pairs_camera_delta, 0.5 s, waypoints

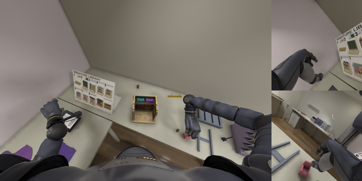R 356 281 577, 5 88 47, -10 47 -88, 13, tips 15 27 124, 15 67 125, 7 44 74, -10 40 66, -22 39 60. L -477 91 566, -45 1 89, 45 86 22, 28, tips 14 -18 124, 15 -76 126, 6 -44 74, -10 -40 66, -21 -39 60. Base. Head 0 52. Camera 723, 0 -61 -79

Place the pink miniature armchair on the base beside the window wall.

R: position x=+3 y=+32 z=+35 rotation rx=+0.0 ry=-0.6 rz=-1.5 thumb thumb_x=+0 thumb_y=+0 thumb_z=+0 index index_x=+0 index_y=+0 index_z=+0 middle middle_x=+0 middle_y=+0 middle_z=+0 ring ring_x=+0 ring_y=+0 ring_z=+0 little little_x=+0 little_y=+0 little_z=+0 | L: position x=+0 y=+0 z=+0 grip=-1 thumb thumb_x=+0 thumb_y=+0 thumb_z=+0 index index_x=+0 index_y=+0 index_z=+0 middle middle_x=+0 middle_y=+0 middle_z=+0 ring ring_x=+0 ring_y=+0 ring_z=+0 little little_x=+0 little_y=+0 little_z=+0 | base forward=+0 left=+0 turn_left=+0.0
